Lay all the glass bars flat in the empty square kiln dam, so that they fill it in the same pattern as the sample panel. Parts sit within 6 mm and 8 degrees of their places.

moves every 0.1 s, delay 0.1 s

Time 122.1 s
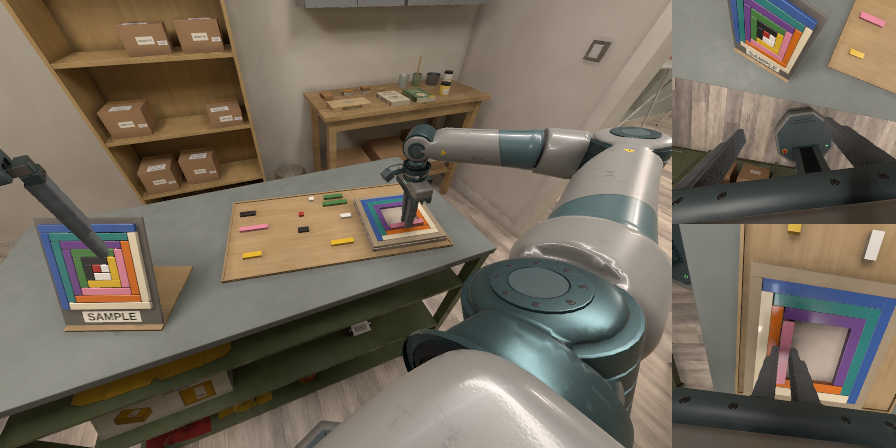C545 R555638390508600501480500598016e621556344 L406569292500600500577500564128e357516224 E460544

R499502497500500504500
R500502497499500505500
R501502496499500506500
R501501497499500505500
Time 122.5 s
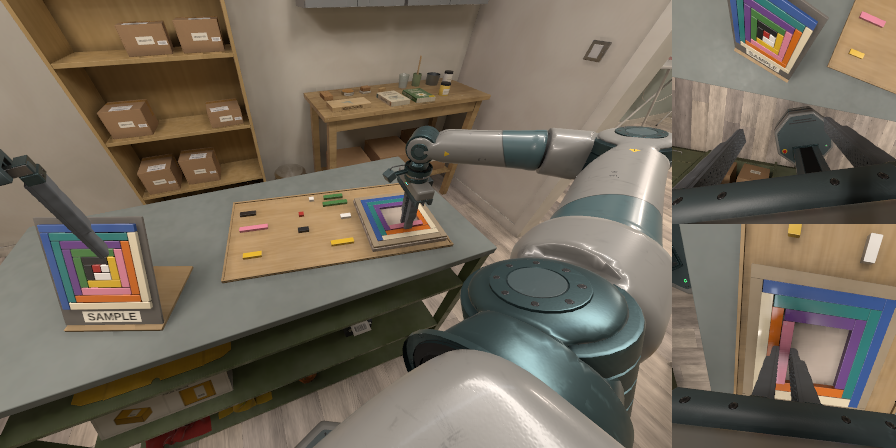C545 R555639390504600501480500598016e622556343 L406569292500600500577500564128e357516224 E460544

R500500497
hold
R500499498
hold
hold
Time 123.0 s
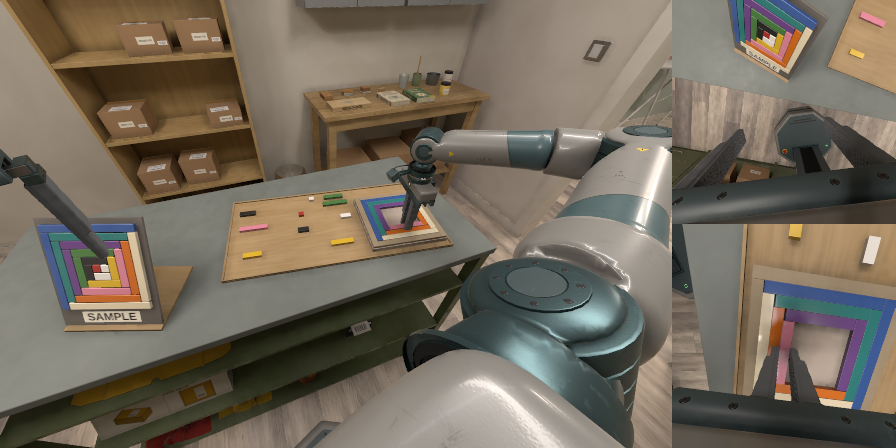C545 R555639389500600500480500598016e624555341 L406569292500600500577500564128e357516224 E460544

hold
hold
R500499498
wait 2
R500499497500500500510
R500499497500500500506
hold
R500499499
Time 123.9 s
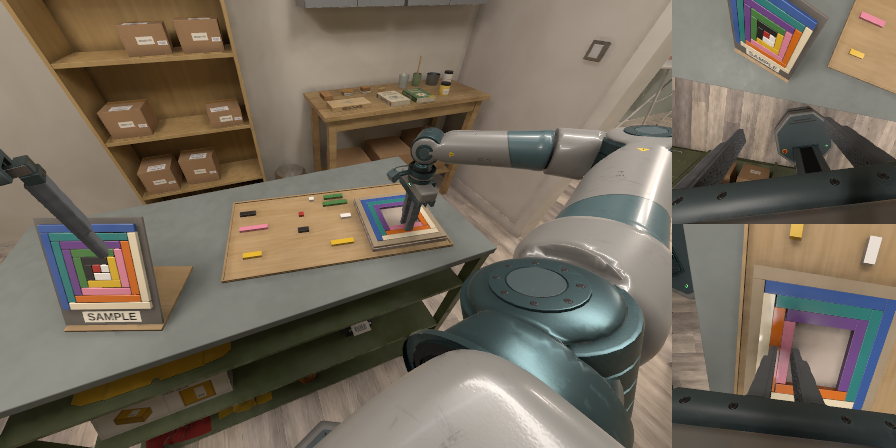C545 R555639389500600500480500598022e624554341 L406569292500600500577500564128e357516224 E460544

hold
hold
R500499499
hold
R500499500
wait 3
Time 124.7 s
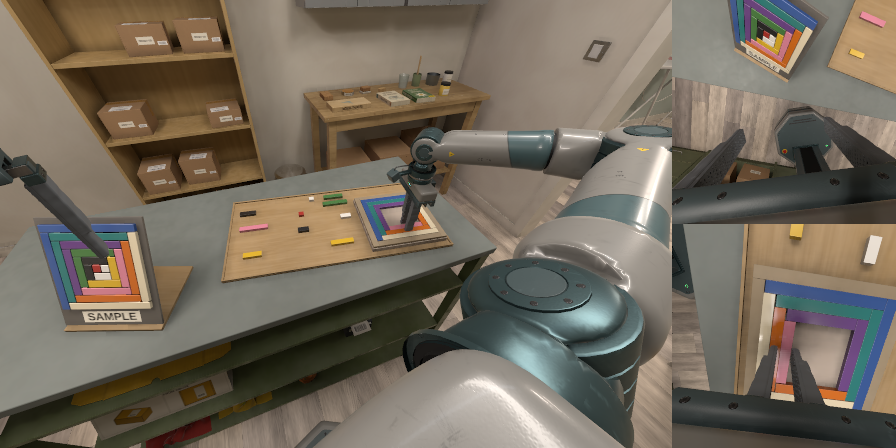C545 R555639389500600500480500598023e624555341 L406569293500600500577500564128e357516224 E460544

hold
R493487499
R483477499
R465475499
R449481500
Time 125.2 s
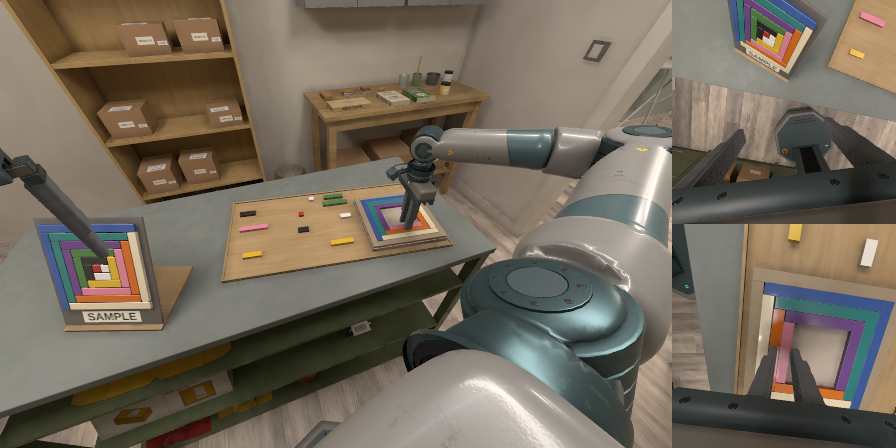C545 R554637389500600500480500598022e623555342 L406569293500600500577500564128e357516224 E460544

R434490500e457521541
R426495501e448524544
R422497500e441523545
R420497500
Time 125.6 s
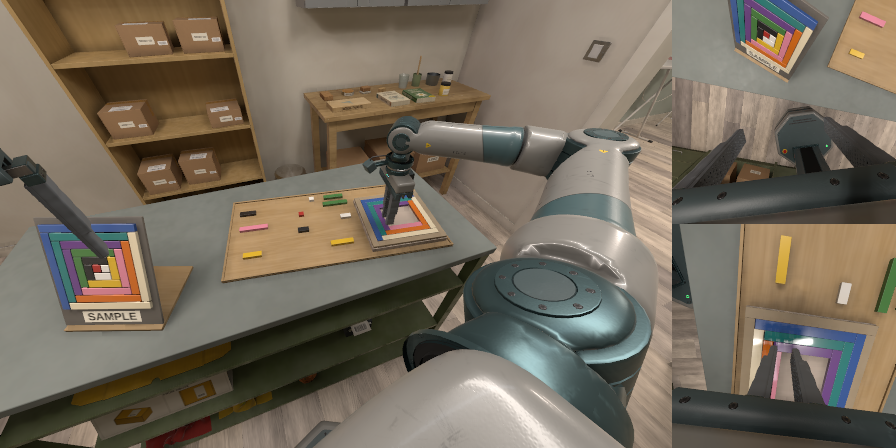C545 R537633390500600500480500598022e613560352 L406569293500600500577500564128e357516224 E460544

R420498500
R420498500
R420498500
R419498500
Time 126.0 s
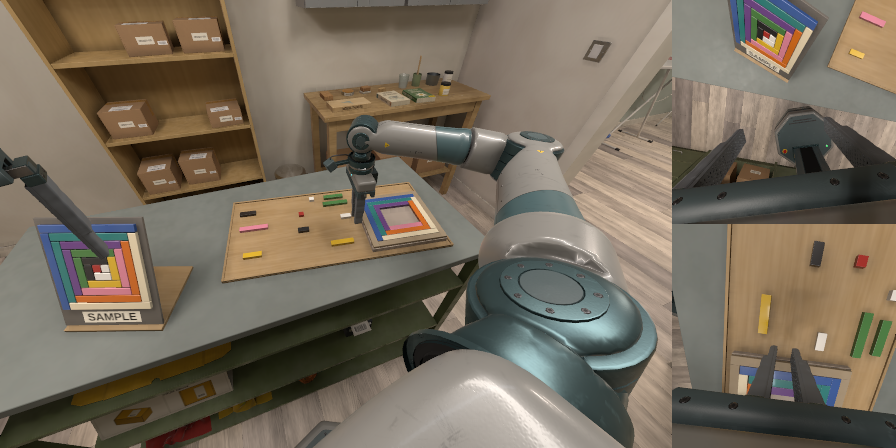C545 R513633390500600500480500598022e594567364 L406569292500600500577500564128e357516224 E460544

R420499500
R419499499
R420499499e422508517
R419499499e421505513
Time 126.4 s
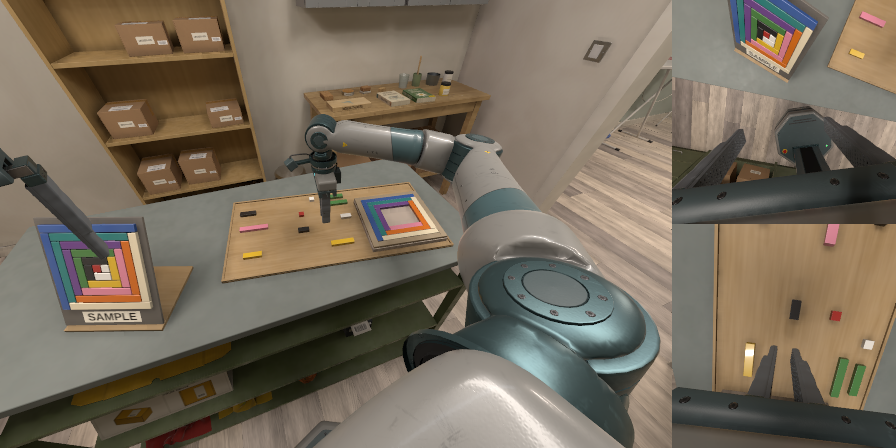C545 R489633390500600500480500598022e571572372 L406569292500600500577500564128e358516224 E460544

R419498500
R420498500
R420498500
R421499500
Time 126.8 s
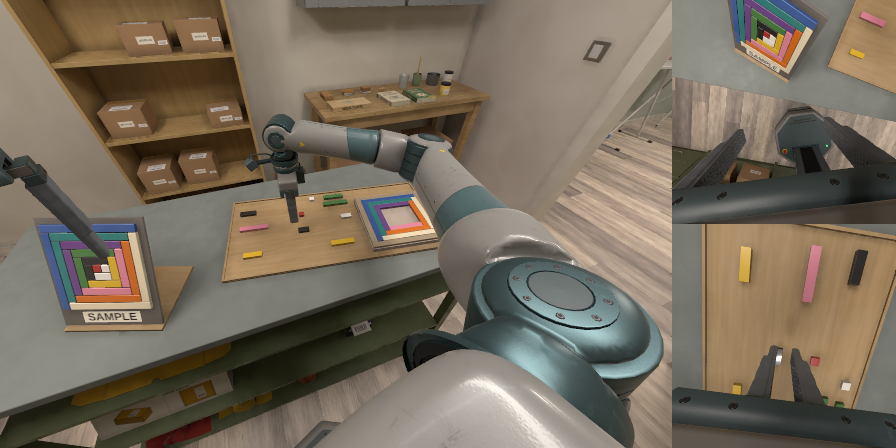C545 R461633391500600500480501598022e541573375 L406569292500600500577500564128e358516224 E460544

R426505500
R434512500
R453518500
R471520500
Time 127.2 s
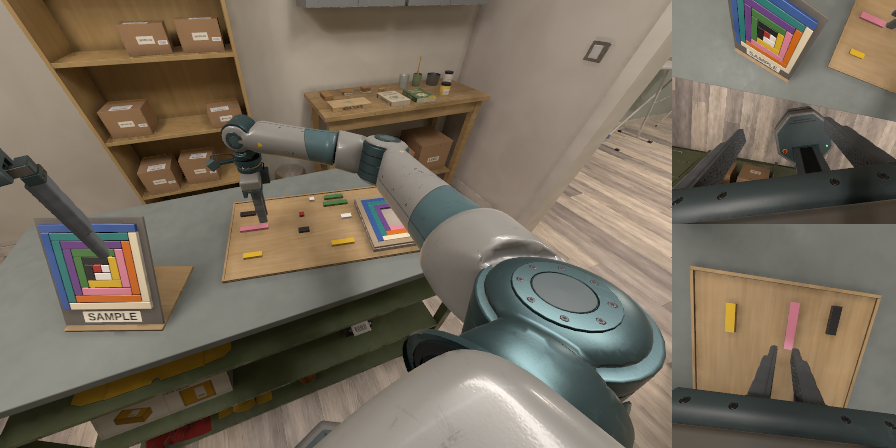C545 R441634391501600499480501598022e524573374 L407569292500600500577500564128e358516224 E460544

R487516500
hold
hold
hold
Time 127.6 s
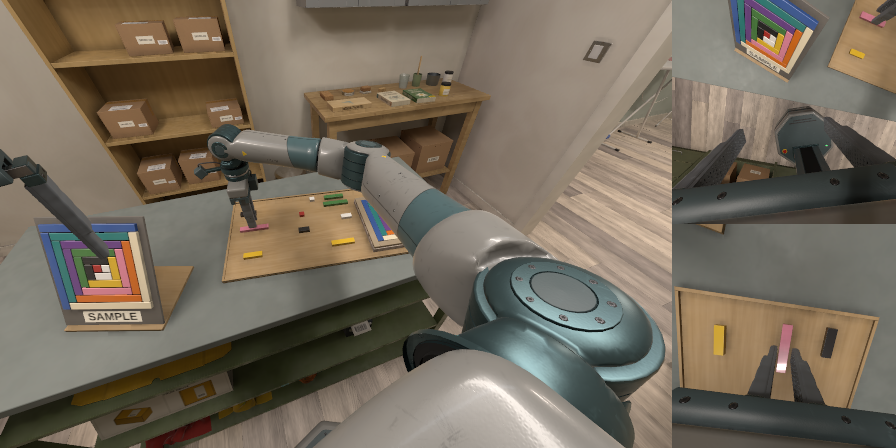C545 R434639391500600500480500598022e517576371 L407569292500600500577500564128e358516224 E460544

hold
hold
R501503499
R501507499
R501511499
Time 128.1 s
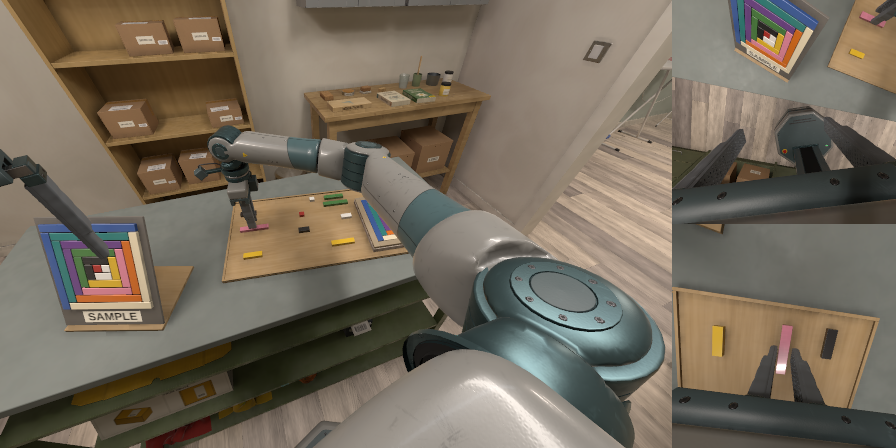C545 R434640391500600500480500598022e517576371 L407569292500600500577500564128e358516224 E460544

R500512499
R500509499
hold
hold
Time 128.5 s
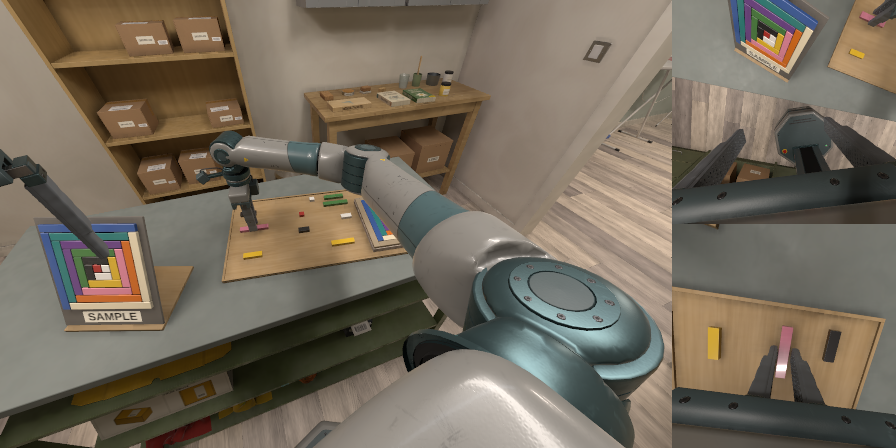C545 R434643391500600500480500598022e517578371 L407569292500600500577500564128e358516224 E460544

R501500499500500500478
hold
hold
hold
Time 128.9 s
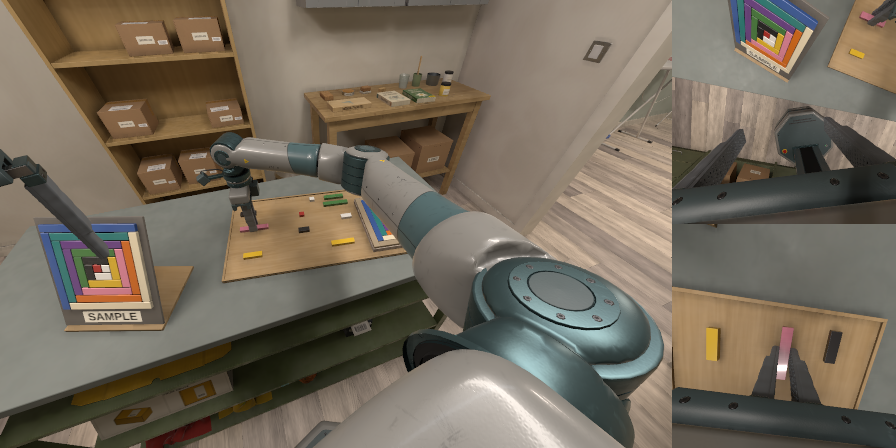C545 R434644391500600500480500598016e517578371 L407569292500600500577500564128e358516224 E460544

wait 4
R501499499
hold
hold
R502485499
R504471499500501500500
R518462501499507500500
R535464502499515500500
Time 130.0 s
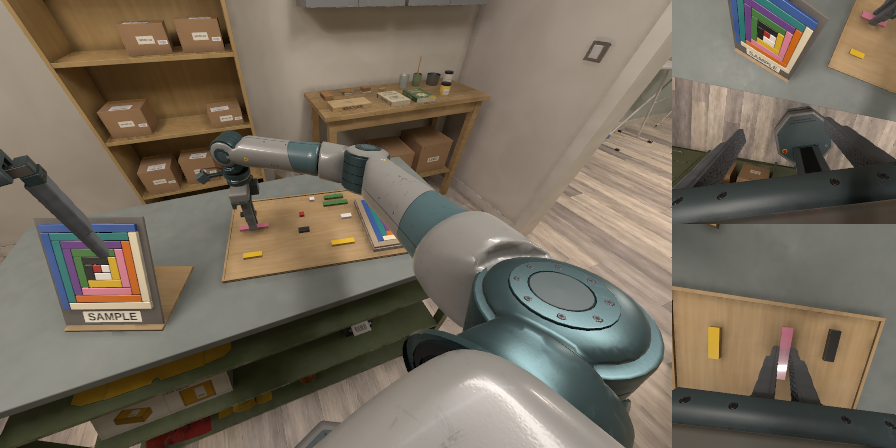C545 R434641391500600500480500598016e518577371 L407569292500600500577500564128e358516224 E460544

R555475505498521499500
R569486506498524499500
R578494507497525499500
R581497507498525499500
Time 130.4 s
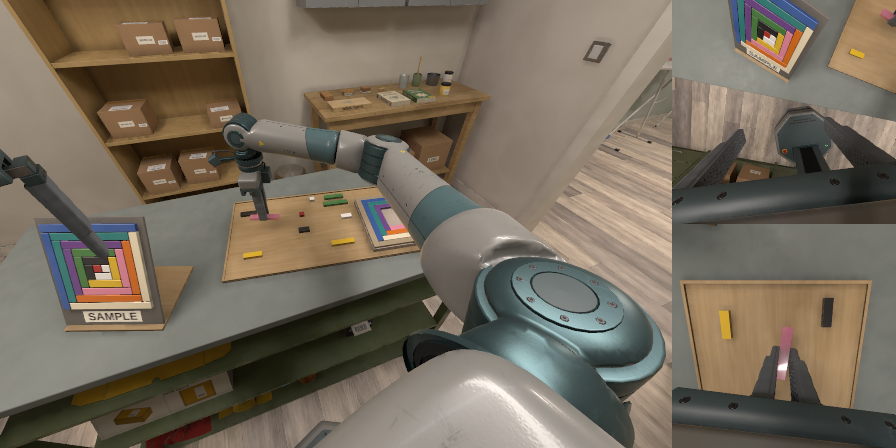C545 R450632393500600499501501600016e536573375 L407569292500600500577500564128e358516224 E460544

R581498506498526499500
R582499506498526498500
R582499506498526498500
R582498507498525498500
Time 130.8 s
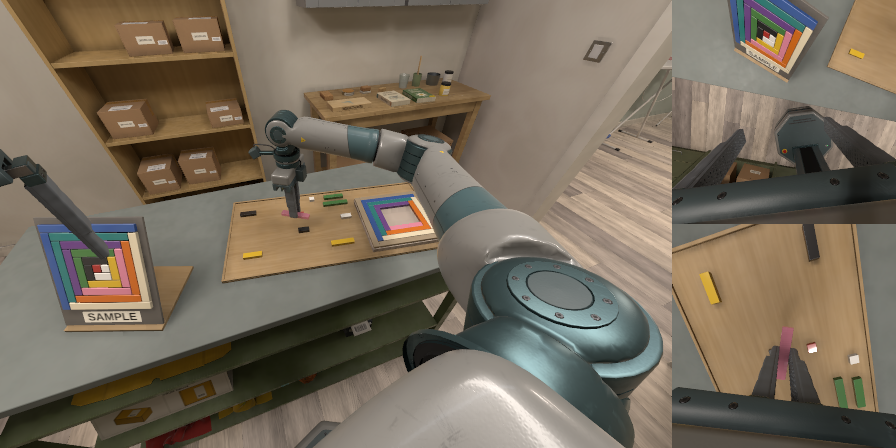C545 R471632395500600498524502597016e553574375 L406569292500600500577500564128e358516224 E460544

R582499507498525498500
R581498507498525498500
R581499506498526498500
R581499506498526498500
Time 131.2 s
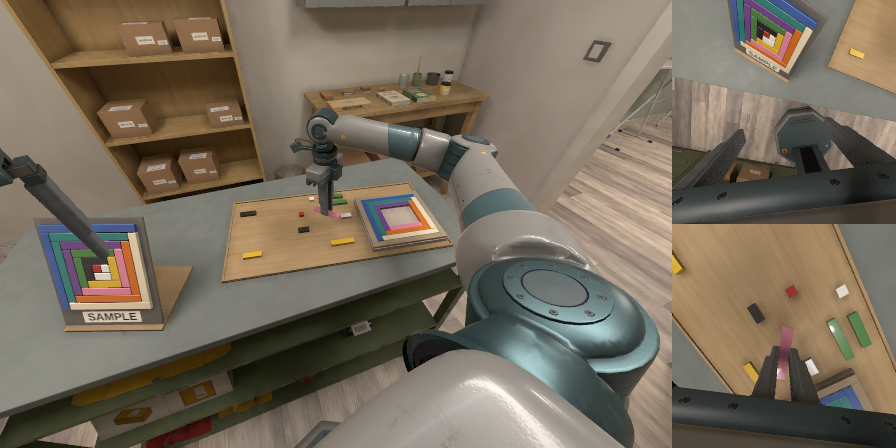C545 R496632398501600495549504587016e575572371 L406569292500600500577500564128e358516224 E460544

R581498506498526498500
R581498506498525497500
R581498506498525497500
R581498506498525497500
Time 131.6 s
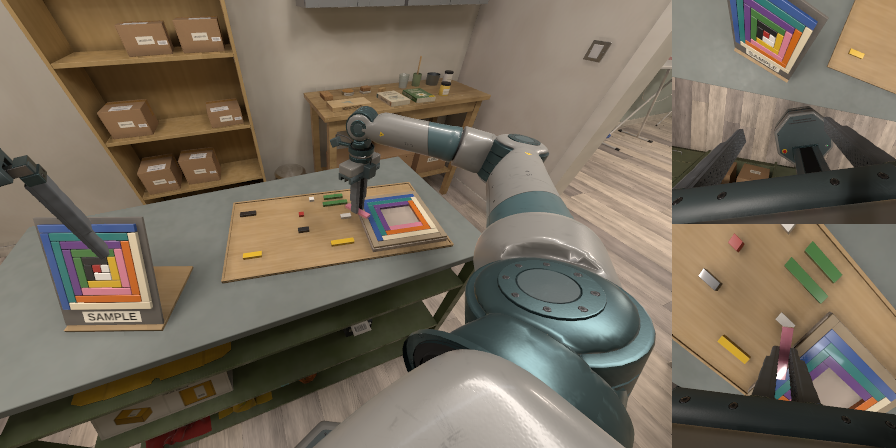C545 R520632400501600493571504570016e594568364 L406569292500600500577500564128e357516224 E460544

R581498507499525497500
R580498506499526497500
R576498506499526496500
R567499505499525496500
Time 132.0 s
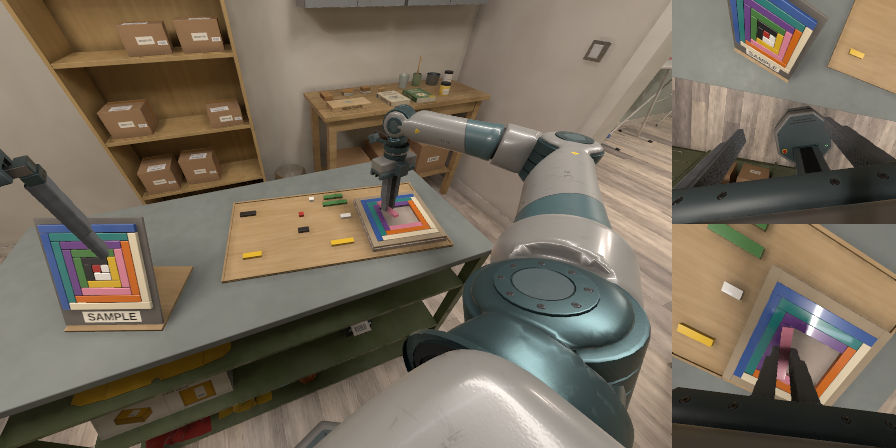C545 R547632403502600491589503546016e612561352 L406569292500600500577500564128e357516224 E460544

R548503504501522497500
R530507502502518498500
R514507500502512499500
hold
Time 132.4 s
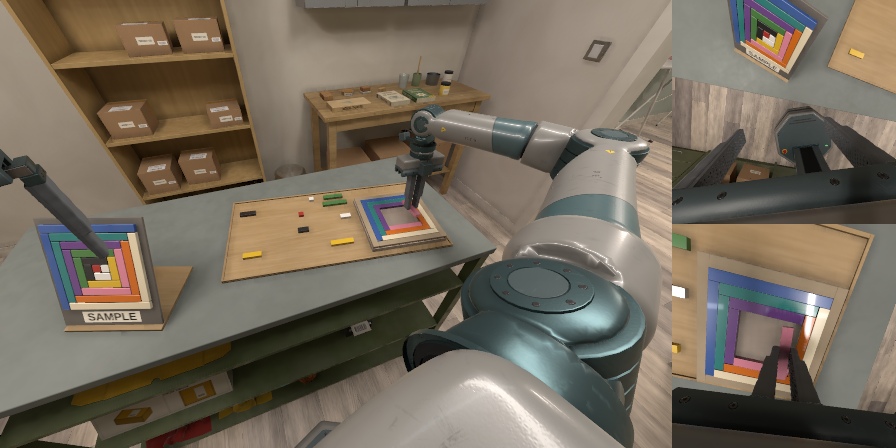C545 R562634405502600490597500524016e617558347 L406569292500600500577500564128e357516224 E460544

R502501498501503500500
hold
hold
hold
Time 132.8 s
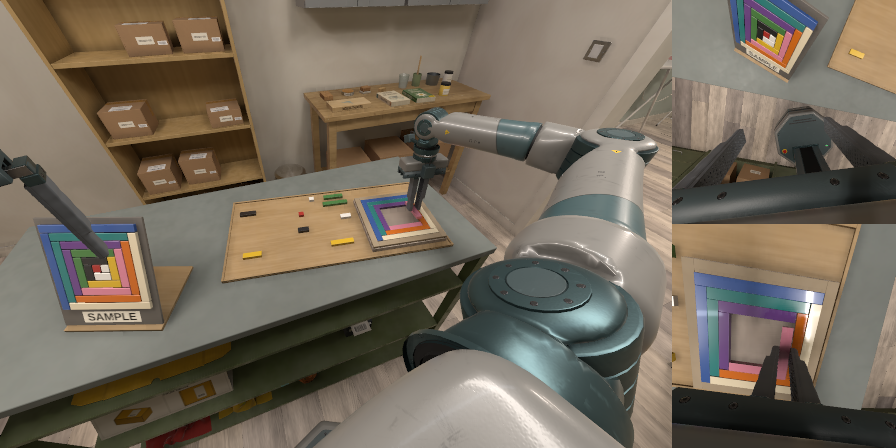C545 R563635405502600491598500521016e618558347 L406569292500600500577500564128e357516224 E460544

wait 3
R499498499
hold
hold
R499501500
R499505501501501500500
R500507501
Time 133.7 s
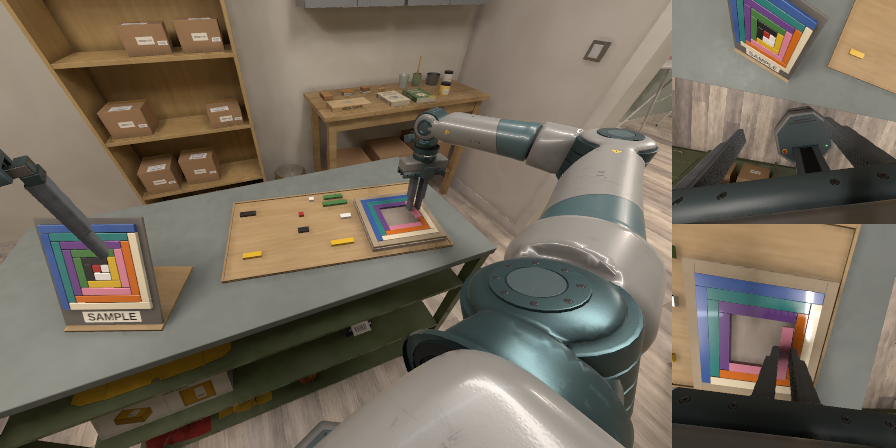C545 R563635405502600491598500520016e618558347 L406569292500600500577500564128e357516224 E460544

R500508501502501500500
R500506501
R500503501
R500502500503500501500
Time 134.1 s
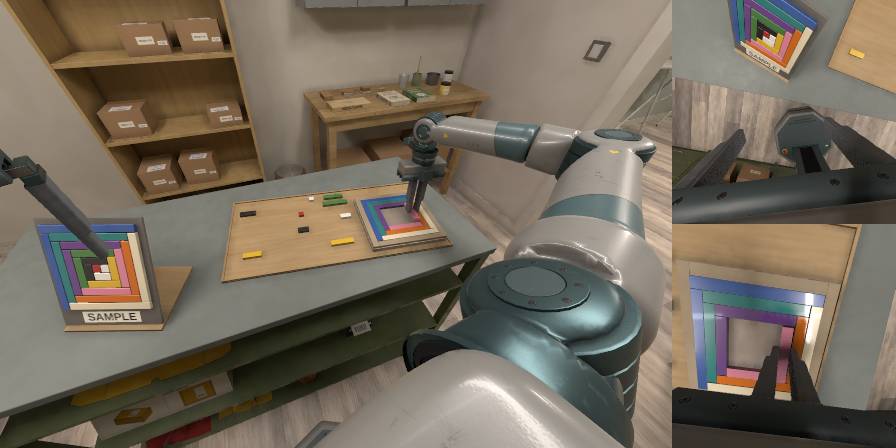C545 R563637405502600493598500519016e618559347 L406569292500600500577500564128e357516224 E460544

R501502500504500501500
R502503499506500501500
R503503499506500501500
R503502500505500501500
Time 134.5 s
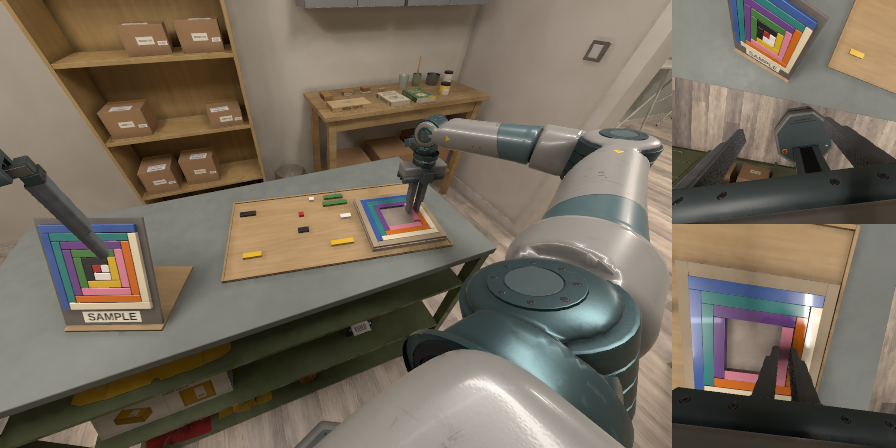C545 R563639406501600497598500520016e619558346 L406569292500600500577500564128e357516224 E460544

hold
hold
hold
hold
R500499499501500500510
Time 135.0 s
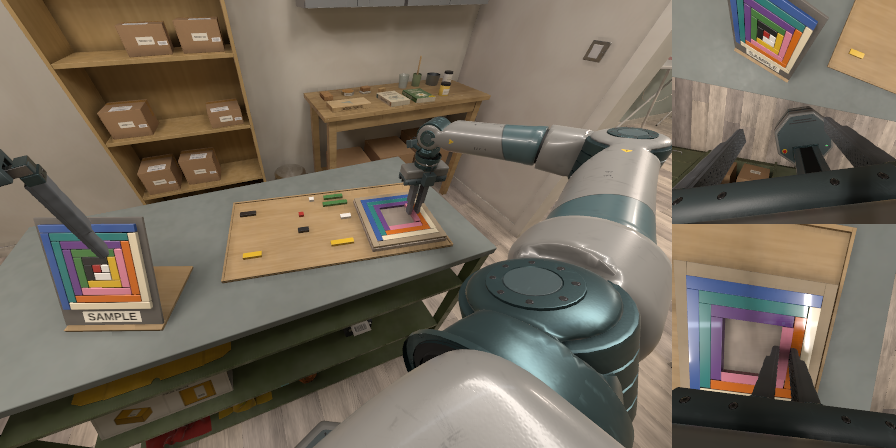C545 R564639406500600500598500520016e621557344 L406569293500600500577500564128e357516224 E460544

R500499499501500500507
hold
R500498498500500500500
hold
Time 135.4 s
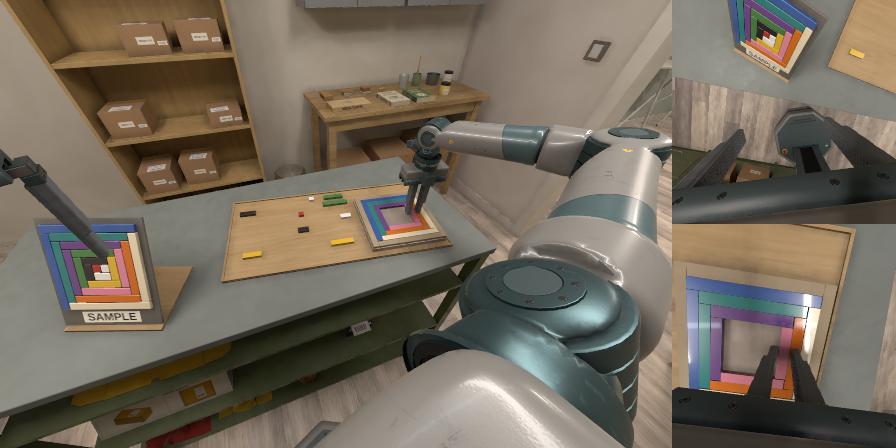C545 R564639406500600500598500520023e621557344 L406569292500600500577500564128e357516224 E460544

hold
hold
R499499499
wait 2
R496487500500494500500
R491477501500487500500
R482474504500481500500
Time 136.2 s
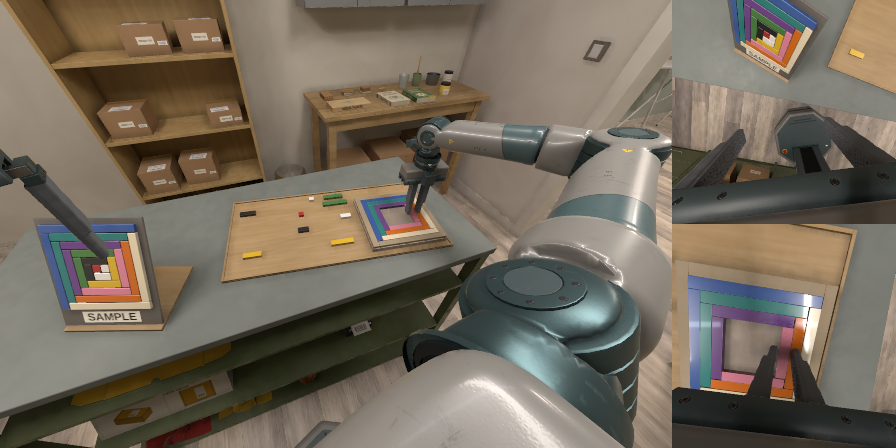C545 R563637406500600500597500524023e621557344 L406569292500600500577500564128e357516224 E460544

R473480506500477500500
R465489508500475500500
R460495510500474500500
R458498510500474500500e470513526
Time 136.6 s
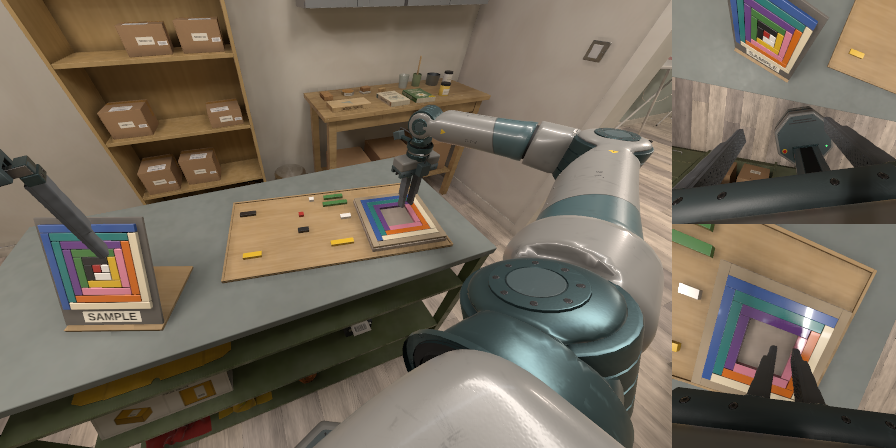C545 R555632408500600500590500544023e617559348 L406569292500600500577500564128e357516224 E460544

R457499511500474500500e467514526
R457498510501474500500
R457498510501474500500
R457498510501474500500
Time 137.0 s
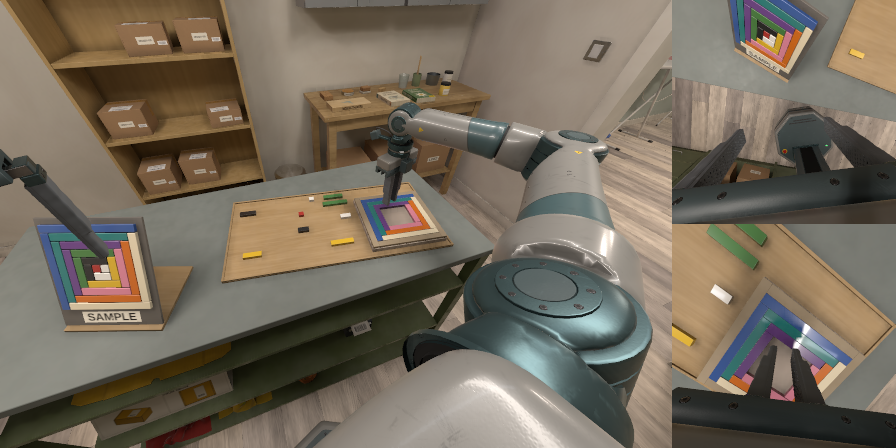C545 R541632412500600500572500570023e606564357 L406569292500600500577500564128e357516224 E460544

R457498511500474500500
R457499511500474500500
R456499511500474500500
R456499511501474500500
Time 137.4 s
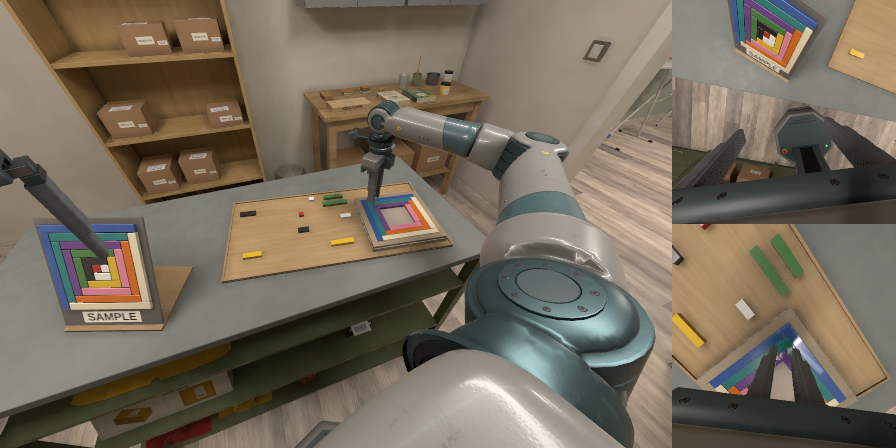C545 R528632416500600499550501586023e595567363 L406569292500600500577500564128e357516224 E460544

R457498511501474500500
R457498510501474500500
R457498510501474500500
R457499510501474500500
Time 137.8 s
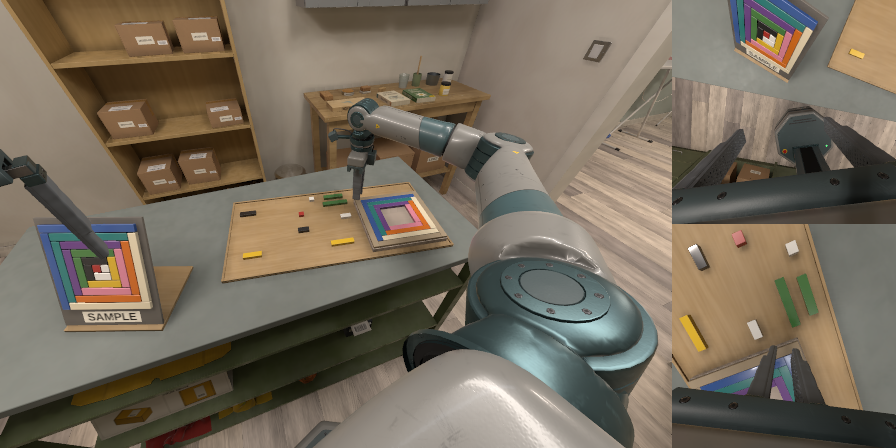C545 R516632419500600500528500596023e586569367 L406569292500600500577500564128e357516224 E460544

R457500510500474500500
R460505510500474500500
R465511509500475500500
R475517506501477500500
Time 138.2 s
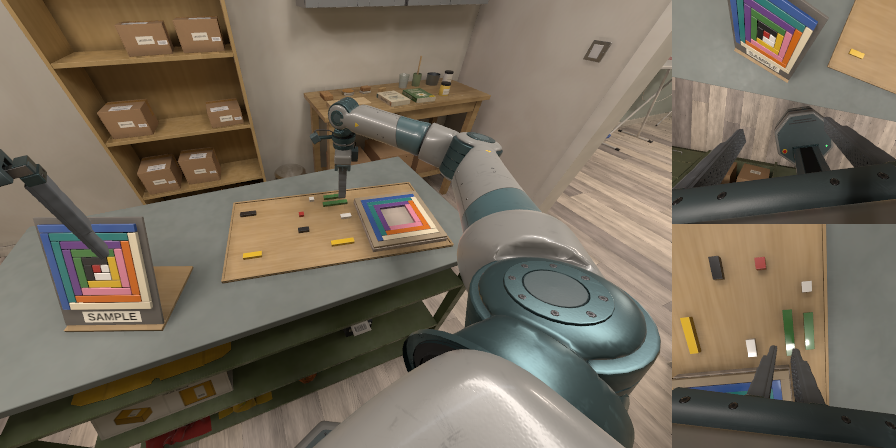C545 R502634423500600499498501600023e571571372 L406569292500600500577500564128e358516224 E460544

R484519503501481500500
R492515500501487500500
hold
hold
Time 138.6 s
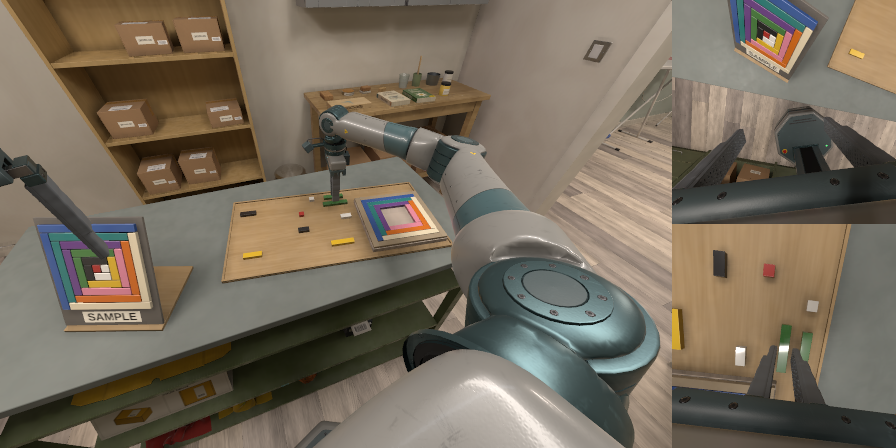C545 R499639424500600500482500598023e567573373 L406569292500600500577500564128e358516224 E460544

hold
R500499499
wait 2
R501503499
R501507498
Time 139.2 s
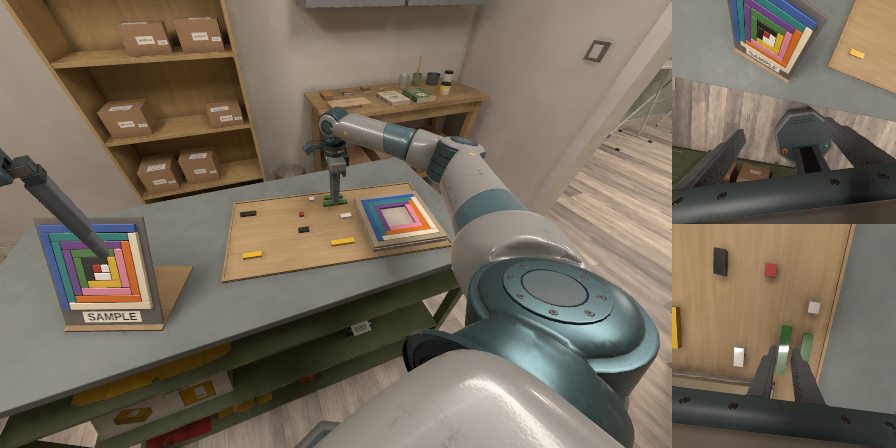C545 R498639424500600500480500598023e567574373 L406569292500600500577500564128e358516224 E460544

R501511498
R501511498
R500508499
hold
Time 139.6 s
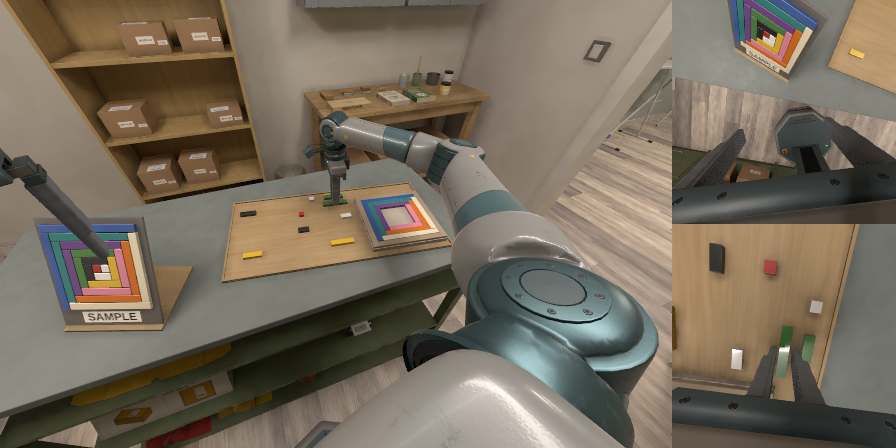C545 R499643424500600500480500598023e567575372 L406569292500600500577500564128e358516224 E460544

hold
R500499498500500500477
hold
hold
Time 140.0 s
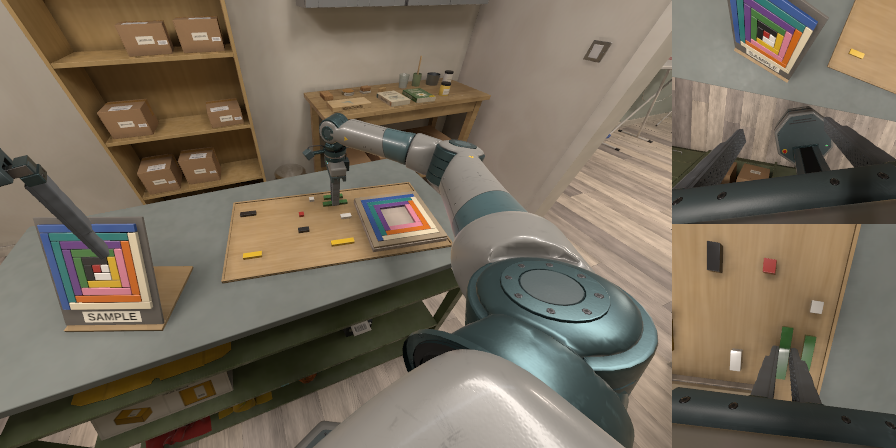C545 R499644424500600500480500598017e567575372 L406569292500600500577500564128e358516224 E460544

hold
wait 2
R500484499
R503471498
R515463495501500499500
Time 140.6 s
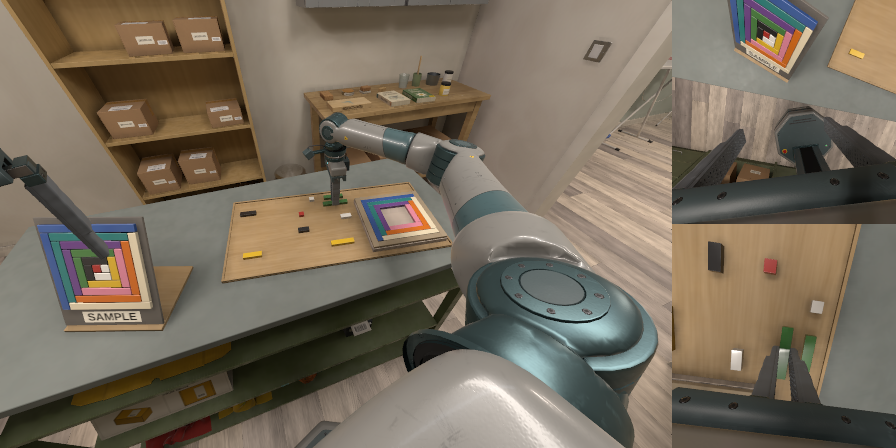C545 R499642423500600500480500598016e567575372 L406569292500600500577500564128e358516224 E460544

R531465490501500498500
R549475485501500497500
R562486482500500496500
R569493480500500496500
